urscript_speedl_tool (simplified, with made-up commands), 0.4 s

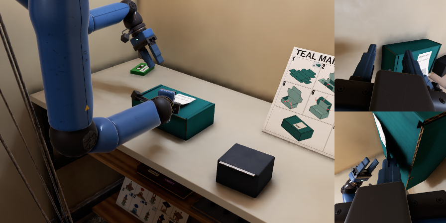R 15 579 1188, 14 33 93, -18 94 -30, 0. L -37 541 1458, 49 83 -27, 58 -54 -61, 50. Base. Camera 680, 1 46 89, 100 -2 0

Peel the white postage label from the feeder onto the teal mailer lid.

right: speedl(in_tool([0.001, 0.002, 0.001, -0.02, 0.00, 0.00]), a=5)
right: rq_move(216)
left: speedl(in_tool([0.000, 0.000, 0.000, 0.00, 0.00, 0.00]), a=5)
left: rq_move(120)
set_base([0.000, 0.000, 0.000])
